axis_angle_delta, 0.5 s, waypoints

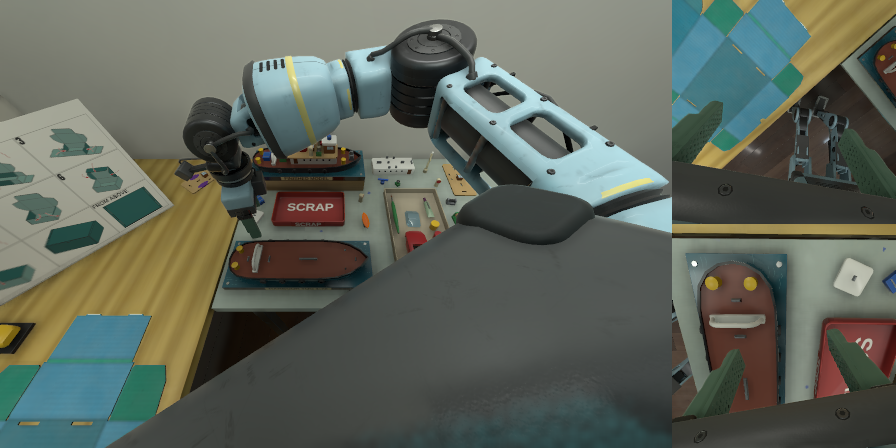R 521 -48 120, -1 1 -100, 95 -32 -1, 79. L 399 298 402, 0 0 -100, 0 -100 0, 110. Base. Head -32 54. Camera 168 -38 518, 49 -31 -81, -54 -84 0

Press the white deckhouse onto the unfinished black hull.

right position: 1.9 -19.9 0.2; rotation: -0.06 0.00 -1.00 5.8
left position: 0.0 -0.1 0.0; rotation: 0.98 0.21 -0.03 0.1
base: 0.0 0.0 0.0
